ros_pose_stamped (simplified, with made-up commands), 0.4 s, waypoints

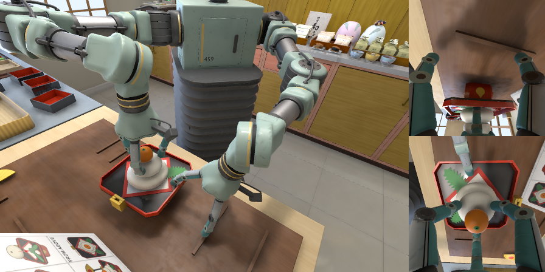R 452 -285 148, 1 0 -100, 30 -95 0, 60, tips 0 -40 146, 32 18 146, -32 18 146. L 533 -155 60, -20 -32 -92, 98 -7 -19, 142, tips 0 82 147, 71 -41 147, -71 -41 146. Base. Camera 825 -236 515, -75 20 -63, 22 97 5
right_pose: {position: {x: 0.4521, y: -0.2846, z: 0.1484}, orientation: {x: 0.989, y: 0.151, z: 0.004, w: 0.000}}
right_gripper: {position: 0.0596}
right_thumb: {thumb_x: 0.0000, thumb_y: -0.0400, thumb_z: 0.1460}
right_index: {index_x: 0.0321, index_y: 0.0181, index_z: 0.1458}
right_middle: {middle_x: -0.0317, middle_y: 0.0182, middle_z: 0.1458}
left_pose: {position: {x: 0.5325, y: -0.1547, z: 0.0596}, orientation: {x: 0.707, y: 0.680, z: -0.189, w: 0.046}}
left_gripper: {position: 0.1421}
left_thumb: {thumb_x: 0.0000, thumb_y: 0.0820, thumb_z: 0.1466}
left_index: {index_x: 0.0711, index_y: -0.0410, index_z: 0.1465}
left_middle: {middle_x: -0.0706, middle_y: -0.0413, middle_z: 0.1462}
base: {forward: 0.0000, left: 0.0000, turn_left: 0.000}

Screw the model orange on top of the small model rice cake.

right_pose: {position: {x: 0.4525, y: -0.2855, z: 0.1645}, orientation: {x: 0.941, y: 0.337, z: 0.000, w: 0.001}}
right_gripper: {position: 0.0415}
right_thumb: {thumb_x: 0.0000, thumb_y: -0.0322, thumb_z: 0.1448}
right_index: {index_x: 0.0226, index_y: 0.0128, index_z: 0.1442}
right_middle: {middle_x: -0.0224, middle_y: 0.0133, middle_z: 0.1440}
left_pose: {position: {x: 0.5329, y: -0.1550, z: 0.0597}, orientation: {x: 0.707, y: 0.680, z: -0.189, w: 0.045}}
left_middle: {middle_x: -0.0675, middle_y: -0.0383, middle_z: 0.1483}
base: {forward: 0.0000, left: 0.0001, turn_left: 0.000}
